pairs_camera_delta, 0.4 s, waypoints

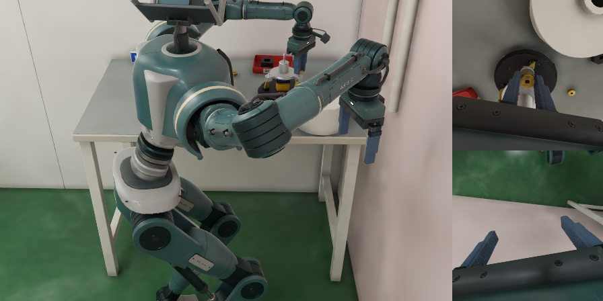R 287 -17 1171, 2 82 57, -29 -54 79, 110. L 261 -290 1881, 2 82 58, -65 45 -61, 24. Base. Camera 977, -2 -82 -57

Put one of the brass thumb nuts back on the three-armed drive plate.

L: position x=+0 y=+8 z=+6 grip=-9 | base forward=+0 left=+0 turn_left=+0.0
